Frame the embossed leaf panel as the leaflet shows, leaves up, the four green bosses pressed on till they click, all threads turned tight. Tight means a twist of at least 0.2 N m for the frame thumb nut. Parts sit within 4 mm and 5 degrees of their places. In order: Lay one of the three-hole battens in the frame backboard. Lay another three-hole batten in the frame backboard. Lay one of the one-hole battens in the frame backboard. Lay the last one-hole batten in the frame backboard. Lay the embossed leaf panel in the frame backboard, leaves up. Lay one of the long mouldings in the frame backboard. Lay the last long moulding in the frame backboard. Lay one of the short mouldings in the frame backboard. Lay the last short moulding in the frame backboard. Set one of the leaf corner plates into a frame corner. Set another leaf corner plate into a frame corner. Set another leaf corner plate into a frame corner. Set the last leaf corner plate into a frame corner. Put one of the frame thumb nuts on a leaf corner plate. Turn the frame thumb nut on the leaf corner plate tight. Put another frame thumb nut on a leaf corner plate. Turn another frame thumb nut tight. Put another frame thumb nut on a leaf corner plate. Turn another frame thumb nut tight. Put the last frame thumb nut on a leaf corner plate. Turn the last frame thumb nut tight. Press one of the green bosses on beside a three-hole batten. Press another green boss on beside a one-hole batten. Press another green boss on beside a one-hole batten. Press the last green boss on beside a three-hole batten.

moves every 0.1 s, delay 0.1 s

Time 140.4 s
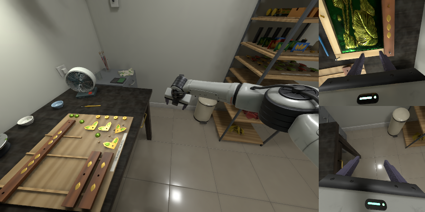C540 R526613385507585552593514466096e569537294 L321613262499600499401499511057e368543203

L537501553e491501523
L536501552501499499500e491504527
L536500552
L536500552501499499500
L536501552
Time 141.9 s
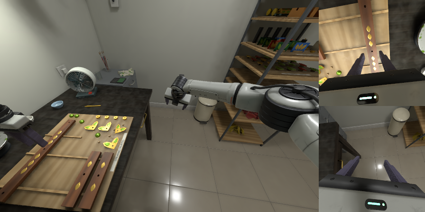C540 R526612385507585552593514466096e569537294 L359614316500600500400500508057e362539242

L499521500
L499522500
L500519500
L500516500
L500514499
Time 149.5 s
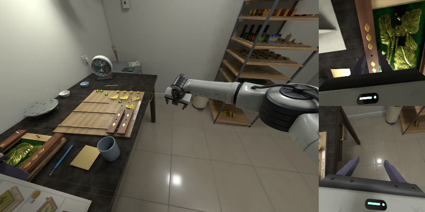C540 R526612385507585552593514466096e569537294 L362621286500600500401500514044e365542212

hold
hold
hold
L500498500
L500496500502500500500
L500494500
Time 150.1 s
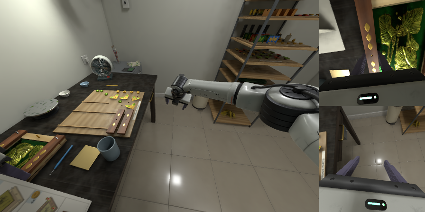C540 R526612385507585552593514466096e569537294 L362621286500600501401500514044e365542211

L500494500502500500500
L500497501
L499500501
hold
L500500499
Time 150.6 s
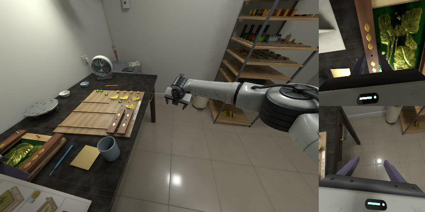C540 R526612385507585552593514466096e569537294 L362620286500600502401500514044e365542210

hold
L501500499
hold
L501500500
L501500501
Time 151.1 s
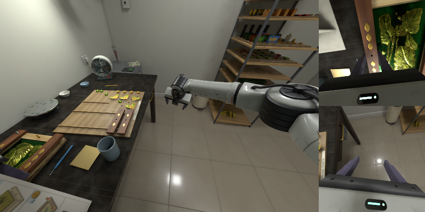C540 R526612385507585552593514466096e569537294 L362620286500600503401499514044e365542210

hold
L500500501
L499500501
hold
L499500500
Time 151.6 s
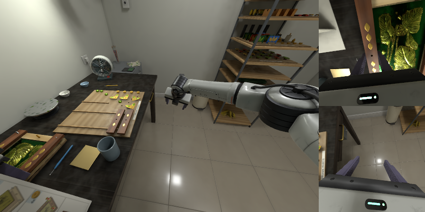C540 R526612385507585552593514466096e569537294 L362621287500600502401500514044e365542211

L499500499
L499500498
L500501499
L501501500500500500500
L501503500
L500504500
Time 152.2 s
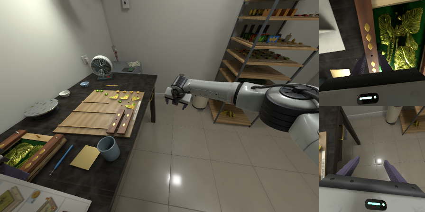C540 R526612385507585552593514466096e569537294 L362621286500600502401500514044e365542211

hold
L500501500
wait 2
L500498500
L500496500502500499500
L500494500503500499500
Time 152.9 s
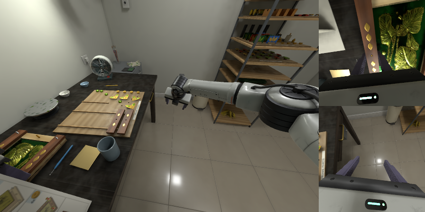C540 R526612385507585552593514466096e569537294 L362621286500600502401500514044e365542211

L500494500
L499497501
L499500501
L500501501
L501500501
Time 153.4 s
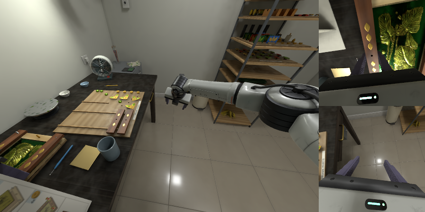C540 R526612385507585552593514466096e569537294 L362620287501600504401500514044e366542209

hold
L502500500e501505497
L502500499e501504498
L501500498
L500500498
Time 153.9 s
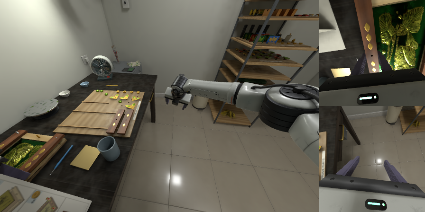C540 R526612385507585552593514466096e569537294 L362620286500600505401500514044e366544209

L499500498
L499500499500500500500
L498500500
L498500501
L499500501
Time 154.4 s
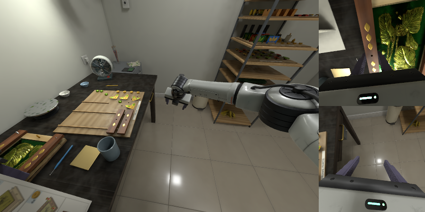C540 R526612385507585552593514466096e569537294 L362621286501600505401500514044e366543209

L500500502
L501501502
L501501500
L501501499
L500503499
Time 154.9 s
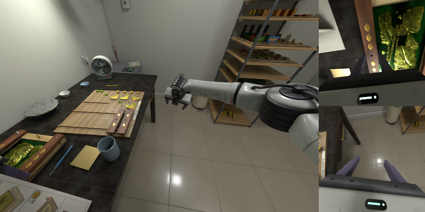C540 R526612385507585552593514466096e569537294 L362621287500600504401500514044e366543209

L500504499
hold
hold
hold
L500498500
L500496500502500500500
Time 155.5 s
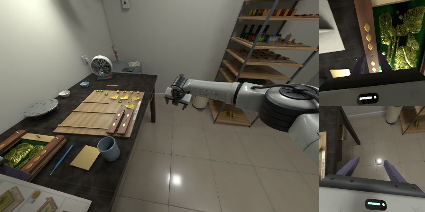C540 R526612385507585552593514466096e569537294 L362622286500600504401500514044e366543209

L500494500503500500500
L500494501
hold
L499500501
hold
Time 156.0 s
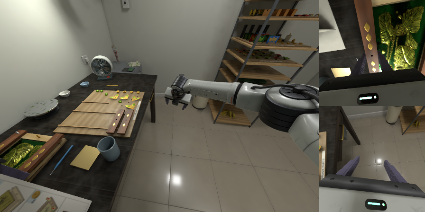C540 R526612385507585552593514466096e569537294 L362620287501600507401500514044e366543208

L500500499
hold
L501500499
hold
L501500500
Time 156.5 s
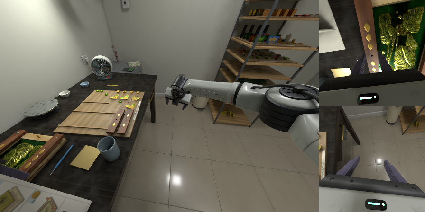C540 R526612385507585552593514466096e569537294 L362620286500600507401499514044e366543207

L501500501
hold
L500500501
L499500501
L499500500
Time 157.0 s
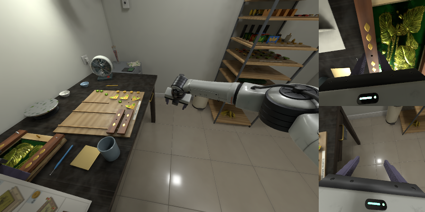C540 R526612385507585552593514466096e569537294 L362621287501600507401500514044e366543208

L499500500
L499500499
hold
L500501499
L501501500
L501503500
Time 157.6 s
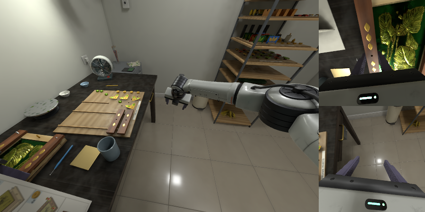C540 R526612385507585552593514466096e569537294 L362621286500600506401499514044e366543208

L500504500
hold
hold
hold
L500495500
L500489500502500500500
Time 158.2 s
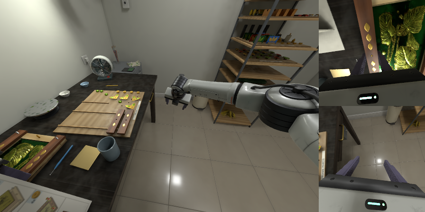C540 R526612385507585552593514466096e569537294 L362622286500600506401500514044e366543208

L501483500502500499500e503504493
L500480500
L500480501501500500500
L499482499
L491490493
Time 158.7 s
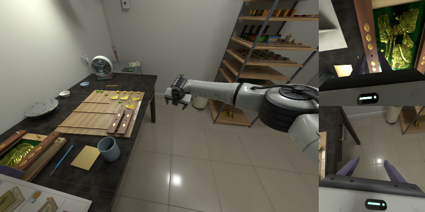C540 R526613385507585552593514466096e569537294 L362613287501600509401500514044e367544205

L482499487
L477504484e505503489
L475504483e505504490
L477503485
L482502487
